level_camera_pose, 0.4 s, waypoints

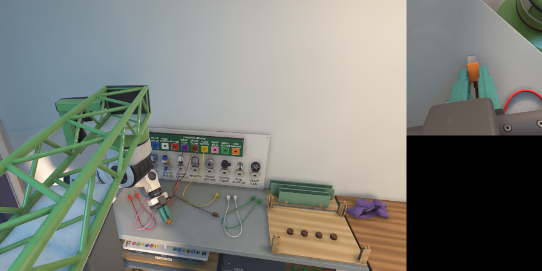R -182 893 958, 42 81 -42, -71 0 -71, 15. Base. Camera 930, 0 42 91, 100 0 0
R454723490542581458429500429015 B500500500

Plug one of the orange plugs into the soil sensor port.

R471721484550583477461499408000
